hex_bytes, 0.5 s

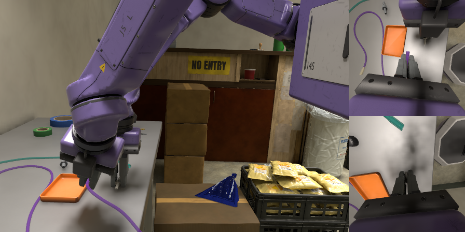R -119 296 596, 0 100 -1, 100 0 2, 11. L -158 249 501, -24 83 50, 96 29 -2, 9. Camera 309, 1 23 97, 100 -3 0

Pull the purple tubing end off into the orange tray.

8427FF74F7F37FA7F8AE98DD5FD9B06E77C45B8FFF
